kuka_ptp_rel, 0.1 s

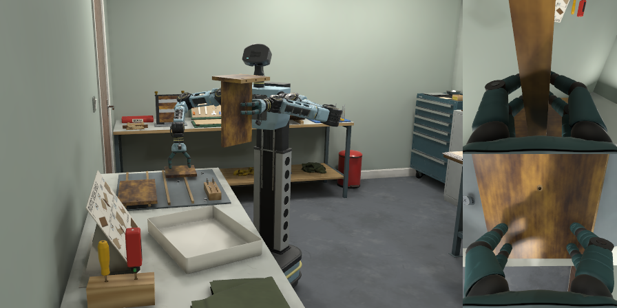R joints 40 82 -67 119 72 -60 80, 388 -316 49, 13 13 -98, 75 -66 1, 94, tips 19 -56 131, 19 54 132, -19 54 131, -19 -56 131. L joints 53 77 -42 125 18 -37 -23, 597 274 459, 99 -17 0, 17 99 0, 8, tips 19 9 130, 19 -16 130, -19 -16 130, -19 9 130. Torso joints 732. Base. Camera 2234 1468 759, -77 -59 -24, -61 80 0

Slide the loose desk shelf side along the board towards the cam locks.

R: PTP_REL {A1 0.34, A2 0.20, A3 0.25, A4 0.74, A5 -0.23, A6 -1.02, A7 0.77}
R: GRIP(79.0)
R: SET_index({index_x 0.0, index_y 0.1, index_z -1.0})
R: SET_middle({middle_x 0.0, middle_y 1.9, middle_z -0.2})
L: PTP_REL {A1 -0.02, A2 0.05, A3 0.02, A4 0.03, A5 -0.01, A6 0.02, A7 0.05}
L: GRIP(0.0)
